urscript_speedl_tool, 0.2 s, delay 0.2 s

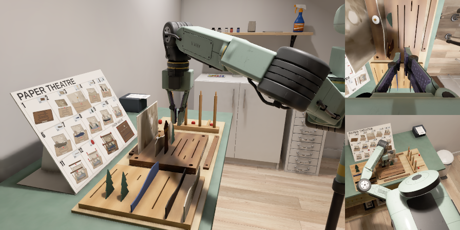R 15 256 758, -1 100 0, 96 1 -27, 8. Base. Camera 1229, 0 31 95, 100 0 0

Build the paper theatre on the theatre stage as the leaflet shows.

speedl(in_tool([-0.213, 0.098, 0.040, 0.00, 0.00, 0.00]), a=5)
rq_move(236)
set_base([0.000, 0.000, 0.00])
